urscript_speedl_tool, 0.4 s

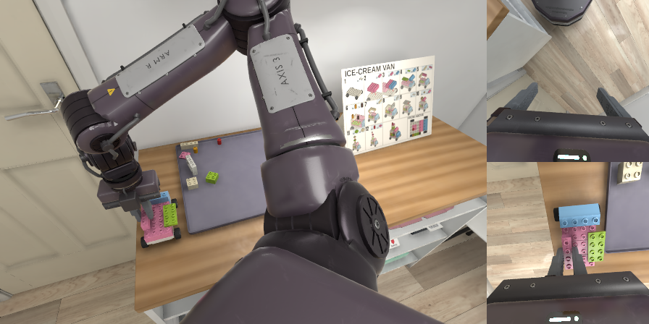R -239 466 308, 0 100 0, 96 0 30, 14. L -440 405 40, 0 100 0, -45 0 -89, 110. Base. Head -63 43. Camera 545, 0 69 73, 100 0 0

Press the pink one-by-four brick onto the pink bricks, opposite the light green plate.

speedl(in_tool([-0.002, -0.002, 0.004, 0.00, 0.00, 0.00]), a=5) # right
rq_move(255) # right
speedl(in_tool([0.001, 0.000, -0.001, 0.00, 0.00, 0.00]), a=5) # left
rq_move(0) # left
set_base([0.000, 0.000, 0.000])
set_head([0.00, 0.00])
